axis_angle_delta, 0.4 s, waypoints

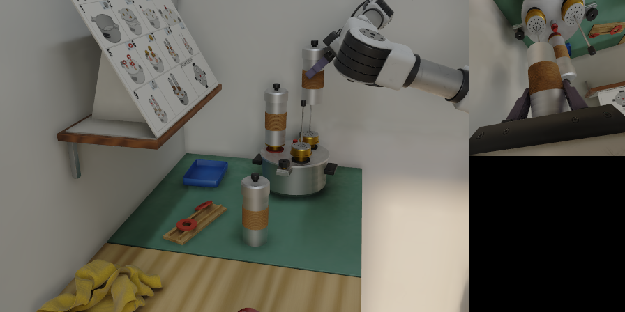R 727 -238 337, 70 -2 -71, 2 100 -1, 59. Base. Camera 466 1092 633, 33 -86 -38, -94 -35 -1

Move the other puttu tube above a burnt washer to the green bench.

position: -0.8 7.6 6.5; rotation: 0.11 -0.09 0.99 1.7; gripper: 5.0
base: 0.0 0.0 0.0
